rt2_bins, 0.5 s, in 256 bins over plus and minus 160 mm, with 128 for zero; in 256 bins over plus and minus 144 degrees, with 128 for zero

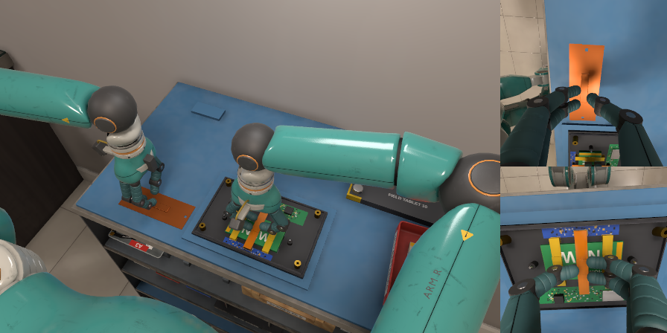R 400 -2 26, -2 0 -100, 1 100 0, 10, tips 0 -15 131, 12 12 131, -12 12 131. L 369 217 58, 1 0 -100, 100 0 1, 8, tips 0 13 146, 12 -12 147, -12 -12 146. Base. Camera 64 -163 700, 55 27 -79, 41 -91 -4

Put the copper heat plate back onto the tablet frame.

0 128 128 136 128 128 128 212 128 120 130 128 136 129 128 136 129 129 128 109 128 128 128 240 128 128 128 128 128 128 128 128 128 128 128 128
